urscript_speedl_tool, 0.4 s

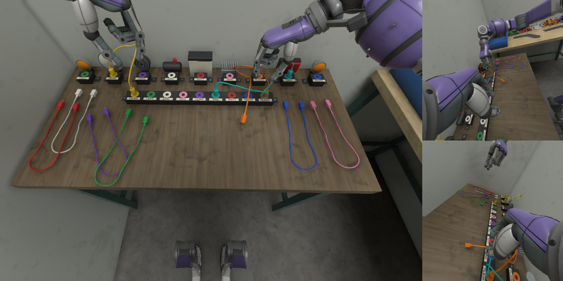R 148 330 378, -12 98 -19, -97 -7 22, 14, tips 15 27 124, 15 68 125, 7 43 74, -10 41 66. L -158 217 296, 10 97 -23, -91 -1 -41, 14, tips 15 -26 124, 15 -67 126, 6 -44 75, -10 -40 66. Base. Head 0 62. Camera 482, 0 88 47, 100 0 0

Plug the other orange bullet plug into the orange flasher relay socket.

speedl(in_tool([0.019, 0.023, 0.162, 0.08, 0.57, 0.22]), a=5) # right
rq_move(220) # right
set_thumb([0.000, 0.000, 0.000]) # right
set_index([0.000, 0.000, 0.000]) # right
set_middle([0.000, 0.000, 0.000]) # right
set_ring([0.000, 0.000, 0.000]) # right
speedl(in_tool([0.000, 0.000, 0.000, 0.00, 0.00, 0.00]), a=5) # left
rq_move(216) # left
set_thumb([0.000, 0.000, 0.000]) # left
set_index([0.000, 0.000, 0.000]) # left
set_middle([0.000, 0.000, 0.000]) # left
set_ring([0.000, 0.000, 0.000]) # left
set_base([0.000, 0.000, 0.000])
set_head([0.00, 0.00])
